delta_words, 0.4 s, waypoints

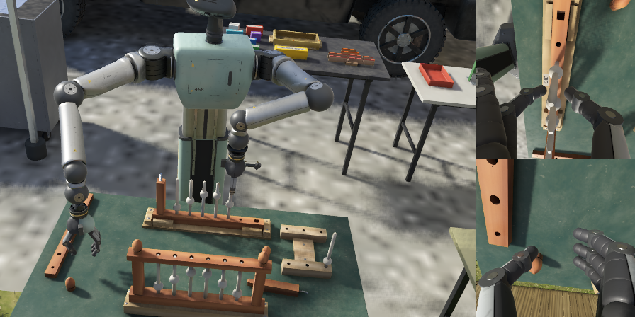R -429 1334 1270, 6 99 -16, 96 -1 30, 49, tips 0 -34 145, 23 33 147, 0 33 147, -23 33 147. L 87 1207 1524, -1 100 5, -5 4 -100, 24, tips 0 21 144, 23 -92 138, 0 -20 146, -23 -96 135. Base. Camera 2199, 5 57 82, 100 -9 0

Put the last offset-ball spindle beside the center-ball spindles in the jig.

R right 0 tipaway 0 open 1t500500500i500500500m500500500r500500500 L right 50 up 40 near 30 tipright 1 open 2t500501500i500491492m500499500r500493493 B499501500
